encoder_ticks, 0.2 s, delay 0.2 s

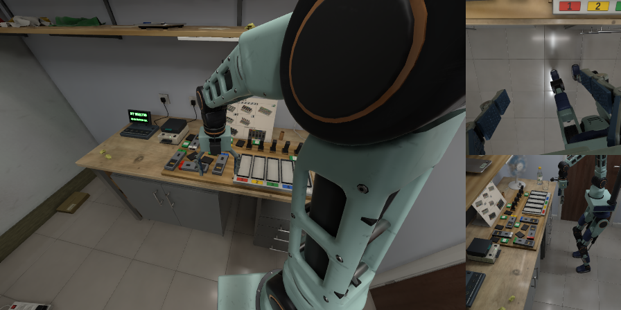R joints -25 8 -2 111 0 61 23, 403 162 265, 0 0 -100, 1 -100 0, 116. Torso joints 420. Base. Camera 3 130 703, 74 -4 -67, -6 -100 0
1760,2141,2025,3312,2052,2739,2308,116,420,0,0,2048

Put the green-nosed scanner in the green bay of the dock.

1698,2224,2062,3324,2042,2645,2401,72,420,0,0,2048
